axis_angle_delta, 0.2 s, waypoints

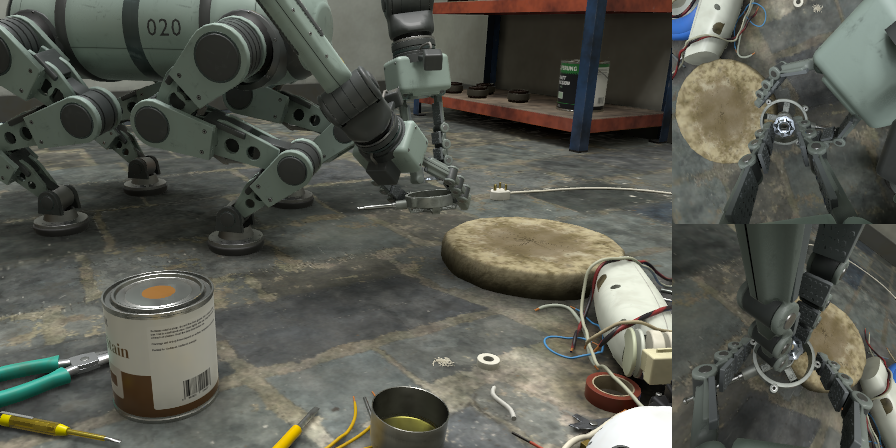R 495 -149 112, 36 65 -67, 92 -35 16, 90. L 488 -144 157, 20 -18 -96, -79 -61 -5, 30. Camera 594 -1053 361, -25 92 -31, 96 26 1

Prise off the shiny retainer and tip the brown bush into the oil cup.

right position: 0.3 -1.0 0.0; gripper: 8.1
left position: -0.3 0.9 0.5; rotation: -0.16 0.99 0.04 0.5; gripper: 0.0
